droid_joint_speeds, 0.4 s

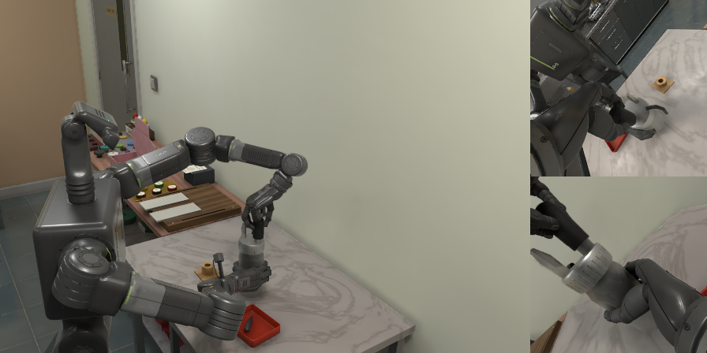R joints 65 0 -114 84 -31 -55 -163, 450 237 100, 23 96 -18, 97 -23 0, 73, tips 15 3 124, 21 91 125, 4 92 125, -12 93 122, -28 92 108. L joints 106 26 -111 62 132 -115 -141, 467 218 257, 0 0 -100, 100 5 0, 28, tips 15 -24 124, 24 -66 125, 7 -68 125, -10 -42 56, -22 -42 51. Torso joints 374. Base. Camera 203 -1186 1021, 18 90 -39, 98 -19 2

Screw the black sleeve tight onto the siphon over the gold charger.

[0.00, 0.00, 0.00, -0.01, 0.00, 0.00, 0.00, 0.39, 0.000, 0.000, 0.000, 0.000, 0.000, 0.000, 0.000, 0.000, 0.000, 0.000, 0.000, 0.000, 0.000, 0.000, 0.000, 0.22, -0.19, -0.37, 0.22, -0.25, 0.02, -1.04, 0.86, 0.000, 0.000, 0.000, 0.000, 0.000, 0.000, 0.000, 0.000, 0.000, 0.000, 0.000, 0.000, 0.000, 0.000, 0.000, 0.000, 0.000, 0.000, 0.000]
